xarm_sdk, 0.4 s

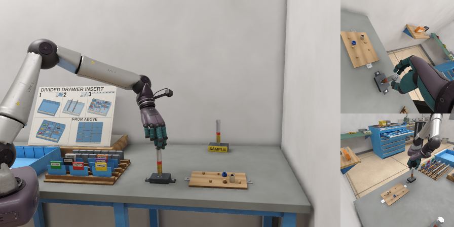R 569 38 142, 0 0 -100, 2 -100 0, 27, tips 15 26 124, 24 68 125, 6 68 125, -10 41 65, -22 39 60. Base. Camera 247 -913 473, 36 91 -21, 93 -37 -4
arm.set_servo_cartesian([569.3, 38.1, 141.6, 179.9, -0.1, 1.1])
arm.set_gripper_position(235)
arm.move_thumb(14.5, 26.1, 124.0)
arm.move_index(23.6, 67.6, 125.5)
arm.move_middle(6.2, 67.7, 125.3)
arm.move_ring(-9.8, 40.6, 64.7)
arm.move_little(-21.6, 39.1, 59.6)
base.move(0.0, 0.0, 0.0)

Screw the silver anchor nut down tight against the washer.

arm.set_servo_cartesian([567.1, 40.1, 143.9, 179.9, 0.0, 54.7])
arm.set_gripper_position(236)
arm.move_thumb(14.6, 26.2, 124.0)
arm.move_index(23.6, 67.0, 124.6)
arm.move_middle(6.2, 67.6, 125.3)
arm.move_ring(-9.8, 40.6, 65.8)
arm.move_little(-21.4, 39.2, 59.8)
base.move(-0.1, 0.3, 0.0)
